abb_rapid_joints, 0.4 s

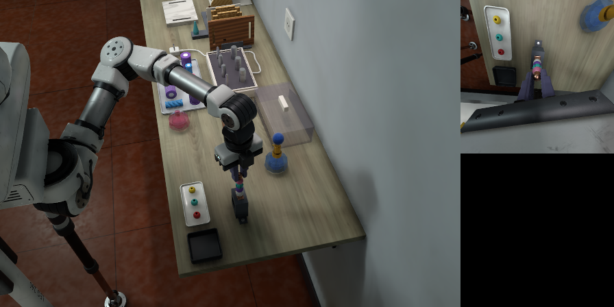R joints -64 111 80 115 68 90 -163, 662 16 164, 0 1 -100, 94 33 1, 15. Torso joints 566. Camera 521 -637 1020, 12 64 -76, 98 -21 -3
MoveAbsJ [-63.6,110.6,80.4,115.4,67.8,89.5,-162.7], vmax, fine, tool0;
g_MoveTo 15.1;
Set_torso [565.7];

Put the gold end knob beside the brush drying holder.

MoveAbsJ [-63.7,111.7,79.1,114.4,66.2,90.5,-163.2], vmax, fine, tool0;
g_MoveTo 10.3;
